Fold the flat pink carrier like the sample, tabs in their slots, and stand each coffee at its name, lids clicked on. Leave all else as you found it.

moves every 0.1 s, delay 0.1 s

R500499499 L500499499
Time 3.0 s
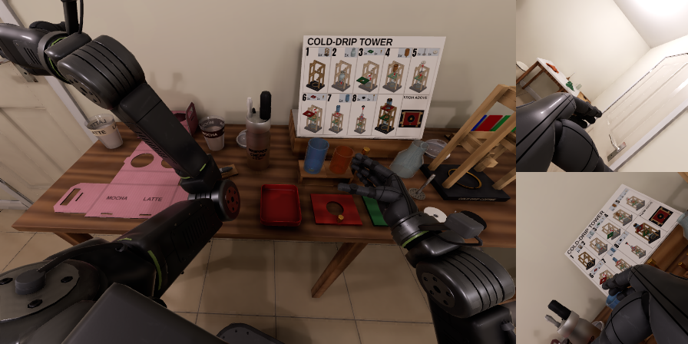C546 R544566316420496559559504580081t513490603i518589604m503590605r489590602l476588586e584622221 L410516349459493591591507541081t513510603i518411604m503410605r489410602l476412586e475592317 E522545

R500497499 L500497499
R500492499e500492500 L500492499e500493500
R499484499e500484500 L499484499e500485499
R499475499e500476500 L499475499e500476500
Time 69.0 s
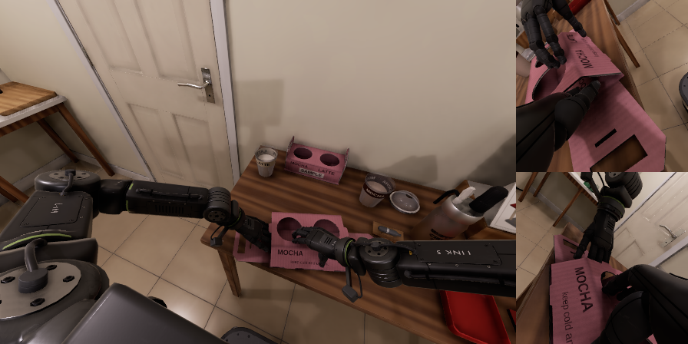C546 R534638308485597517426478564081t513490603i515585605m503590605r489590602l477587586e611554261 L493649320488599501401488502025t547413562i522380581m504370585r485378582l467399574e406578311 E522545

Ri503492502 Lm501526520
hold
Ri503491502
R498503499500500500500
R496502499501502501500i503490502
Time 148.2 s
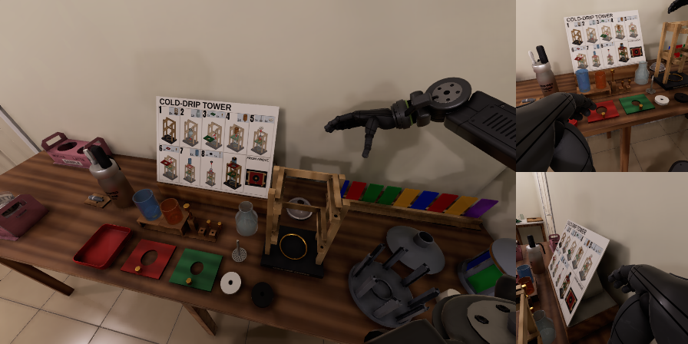C542 R555573357443578473448491585081t513477596i518601597m503602598r489602595l476598578e618555282 L393592249557582495491500400081t513522596i518399597m504399598r490398595l477402578e395546163 E482542

R497554504507489487500
R495555500506489487500
R494555499506488488500
R494555498505488488500
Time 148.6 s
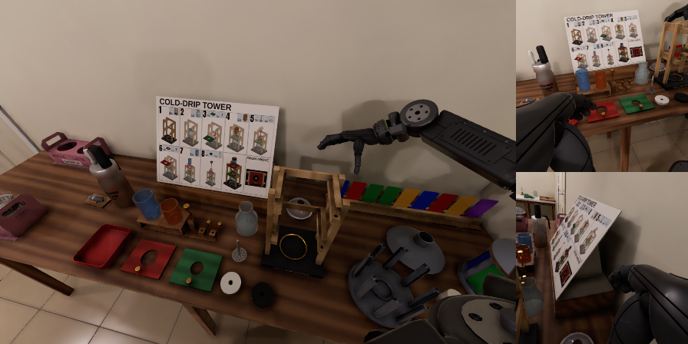C542 R555592360458587473437493577081t513477596i518601597m503602598r489602595l476598578e616559286 L393592249557582495491500400081t513522596i518399597m504399598r490398595l477402578e395546163 E482542

R494555498505488488500
R495552498505489488500
R497536499504493491500
R498519499502496495500
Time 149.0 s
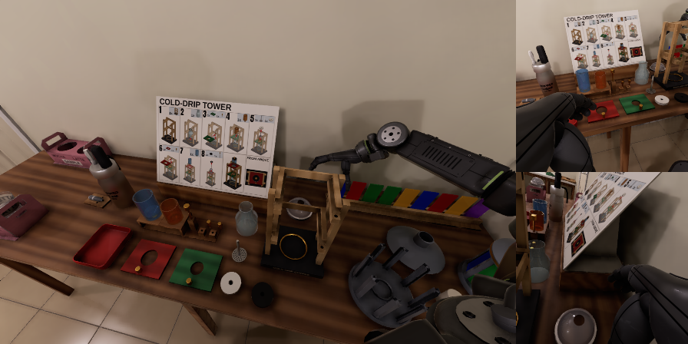C542 R554610359474593474426499568081t513477596i518601597m503602598r489602595l476598578e613565289 L393592249557582495491500400081t513522596i518399597m504399598r490398595l477402578e395546163 E482542

hold
hold
hold
hold
R501499499
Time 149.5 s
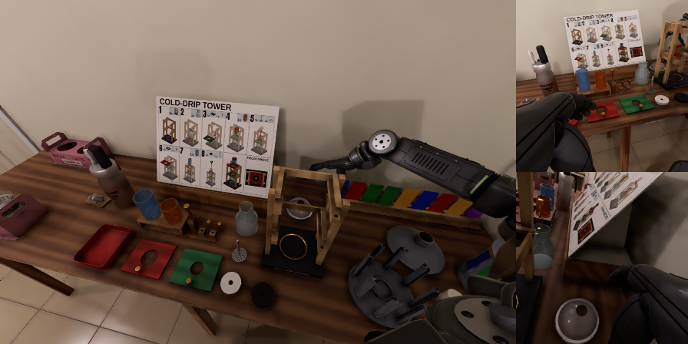C542 R553613359477594474425500566081t513477596i518601597m503602598r489602595l476598578e613566290 L393592249557582495491500400081t513522596i518399597m504399598r490398595l477402578e395546163 E482542

R495506501
R486520504
R476533508
R471540510e482521518
R471541510
